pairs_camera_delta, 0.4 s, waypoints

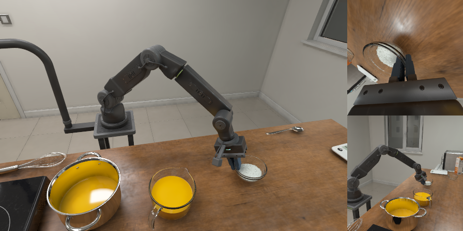R 226 176 706, 36 86 36, -83 12 54, 7. Camera 1487, 4 -83 -56

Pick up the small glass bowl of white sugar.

position x=-51 y=-57 z=-48 rotation rx=-0.2 ry=+2.7 rz=+1.5 grip=-7
